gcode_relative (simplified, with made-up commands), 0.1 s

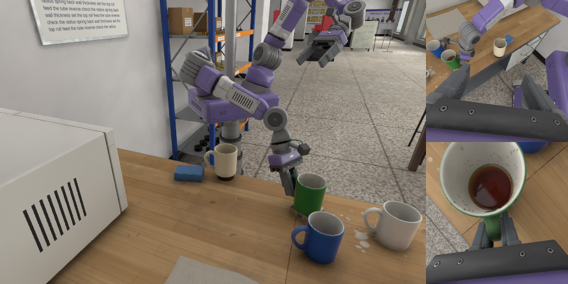R 641 -110 51, 39 10 -91, 25 -97 0, 18. L 422 87 385, 7 -77 -63, -100 -2 -8, 94. Camera 1128 -570 522, -83 34 -44, 38 92 0

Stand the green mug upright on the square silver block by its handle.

T1 G91 G1 X0.0 Y0.0 Z0.0 A0.0 B0.0 C0.0 S47.8
